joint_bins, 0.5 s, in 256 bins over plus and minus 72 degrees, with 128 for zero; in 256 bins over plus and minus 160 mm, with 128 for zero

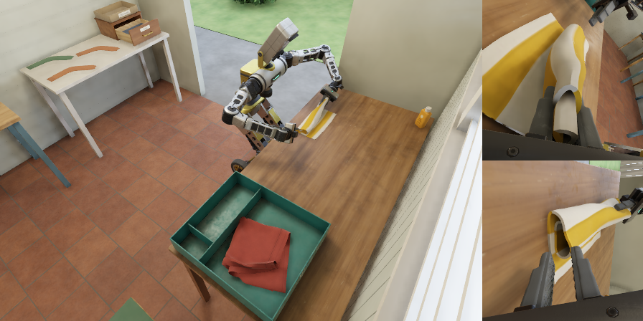R joints 121 73 -133 98 -21 66 168, 412 -243 72, -1 86 -52, -18 51 84, 20. L joints 88 62 -102 108 -22 42 -53, 417 90 58, 1 -94 -35, -84 -20 51, 16. Torso joints 231. Base. Camera 944 -1368 1180, -44 51 -74, 79 61 -5

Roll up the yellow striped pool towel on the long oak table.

128 128 128 128 128 128 128 47 136 127 120 129 130 127 162 28 128 128 128 128
